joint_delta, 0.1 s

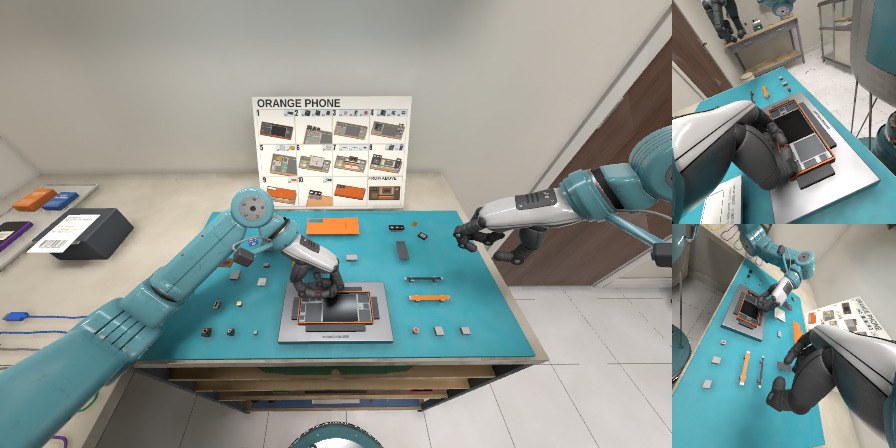R joints 46 65 -18 127 96 -83 -15, 400 -246 151, 0 0 -100, 42 91 0, 13, tips 17 27 106, 17 67 108, 6 43 74. L joints 50 21 -43 102 82 -92 -19, 384 32 29, -38 -2 -92, -6 100 0, 0, tips 18 -35 106, 19 -55 108, 6 -44 69. Torso joints 260. Base. Head 0 46. Camera 168 0 466, 70 0 -72, 0 -100 0

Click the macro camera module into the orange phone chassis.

R500500500500500500500501t500500500i499500500m500500500 L497500498497497503494501t500498499i500503499m500500500
